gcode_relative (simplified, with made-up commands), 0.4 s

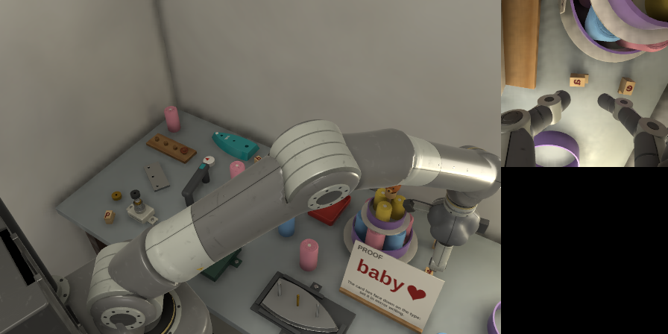R 668 -250 97, 4 3 -100, 91 42 5, 37, tips 0 -31 176, 30 124 157, 0 29 178, -30 124 157. Base. Camera -18 -474 996, 43 57 -70, 77 -64 -5

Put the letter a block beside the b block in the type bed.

G91 G1 X0.6 Y-1.0 Z-32.4 A-0.1 B0.1 C-0.5 S36.4
